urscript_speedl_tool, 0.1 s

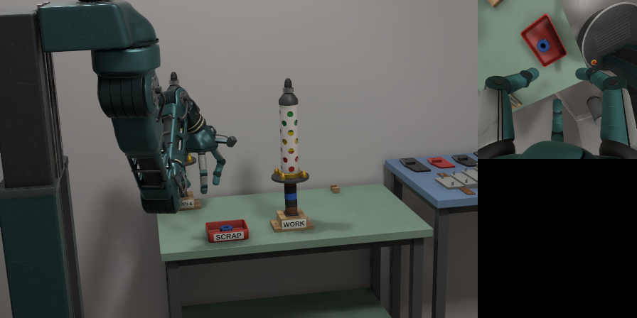R -121 564 1842, 0 100 0, -79 0 -62, 69, tips 0 -43 153, 37 21 152, -37 21 152. Base. Camera 721, -1 26 96, 100 4 0

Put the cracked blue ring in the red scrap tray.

halt
